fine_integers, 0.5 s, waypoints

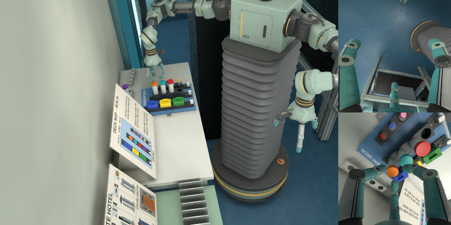R 384 -432 167, 2 4 -100, 43 90 4, 39, tips 0 -27 146, 24 13 146, -24 14 147. L 455 382 272, 0 0 -100, 0 -100 0, 142, tips 0 82 147, 71 -41 147, -71 -41 147. Base. Camera 1297 593 1136, -51 -53 -67, -65 75 -11
38353,-43238,16726,6936,30547,612,3866,0,-2742,14623,2385,1330,14637,-2358,1369,14661,45498,38182,27163,31410,2,-20,14210,0,8200,14657,7110,-4104,14653,-7108,-4105,14653,0,0,0

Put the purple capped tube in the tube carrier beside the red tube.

49838,-57318,15149,6833,30655,40,3845,0,-2753,14621,2392,1346,14632,-2408,1371,14658,45541,38134,27155,31423,0,-49,14210,0,8202,14656,7111,-4104,14652,-7110,-4106,14652,13,-10,-2
